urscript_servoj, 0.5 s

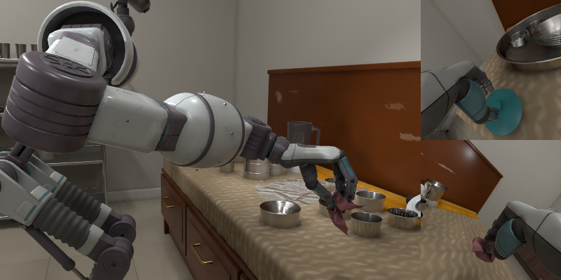R joints 40 78 -26 126 -3 -60 89, 689 -473 756, 47 -18 -86, 81 -31 51, 0, tips 19 39 152, 29 57 153, 6 58 153. L joints 6 49 44 90 34 -60 33, 449 912 637, 4 6 -100, -57 -82 -7, 46, tips 21 -25 153, 30 -91 154, 6 -91 154. Torso joints 288. Base. Camera 278 -1213 1012, 14 98 -16, 99 -14 1
servoj([0.6926, 1.3625, -0.4596, 2.1973, -0.0497, -1.0550, 1.5587]) # right
rq_move(255) # right
set_thumb([0.019, 0.039, 0.152]) # right
set_index([0.029, 0.057, 0.153]) # right
set_middle([0.006, 0.058, 0.153]) # right
servoj([0.1105, 0.8616, 0.7596, 1.5713, 0.5933, -1.0466, 0.5759]) # left
rq_move(157) # left
set_thumb([0.021, -0.025, 0.153]) # left
set_index([0.030, -0.091, 0.154]) # left
set_middle([0.006, -0.091, 0.154]) # left
set_torso([0.288])
set_base([0.000, 0.000, 0.0000])

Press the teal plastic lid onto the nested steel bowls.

set_thumb([0.024, 0.065, 0.144]) # right
set_index([0.028, 0.042, 0.146]) # right
set_middle([0.007, 0.052, 0.149]) # right
servoj([0.1509, 0.8732, 0.6919, 1.4810, 0.6375, -1.0321, 0.5480]) # left
rq_move(156) # left
set_middle([0.005, -0.092, 0.154]) # left
set_base([0.000, 0.000, -0.0003])
